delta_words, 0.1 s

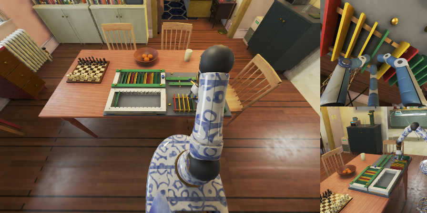R 254 694 513, -1 100 0, 100 1 -1, 21, tips 0 -19 147, 16 9 146, -17 9 147. Base. Head 0 57. Camera 783, 0 84 54, 100 0 0

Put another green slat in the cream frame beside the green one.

R down 3 tipaway 0 close 1i500500500m500500500 B500500500 E500500
